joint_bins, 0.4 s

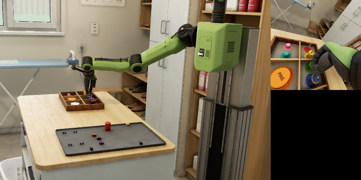R joints 33 46 51 -103 108, 408 -649 66, 4 -6 -100, -76 -65 1, 12, tips 14 31 124, 25 57 126, 6 59 126, -10 43 56. Torso joints 776. Base. Camera 1434 1067 574, -61 -75 -24, -78 62 5

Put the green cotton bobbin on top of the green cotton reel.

128 128 129 127 128 40 125 115 131 131 137 131 128 134 130 128 128 129 128 128 128 128
